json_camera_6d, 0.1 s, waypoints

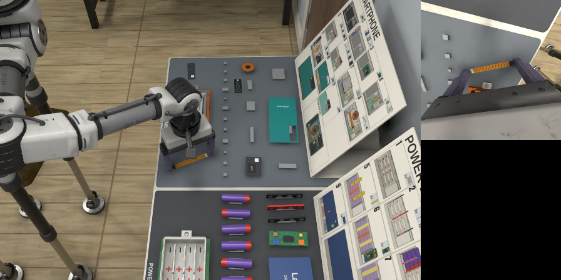R -52 45 1131, 4 61 79, -92 34 -22, 102. Base. Camera 936, -4 -61 -79
{"arm": {"position": [-0.052, 0.045, 1.131], "rotation": [0.401, 0.714, -0.574, -0.915, 0.338, -0.219], "gripper": 0.102}, "base": [0.000, 0.000, 0.000]}

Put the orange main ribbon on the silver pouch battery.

{"arm": {"position": [-0.051, 0.049, 1.136], "rotation": [0.411, 0.709, -0.572, -0.911, 0.346, -0.225], "gripper": 0.102}, "base": [0.000, 0.000, 0.001]}
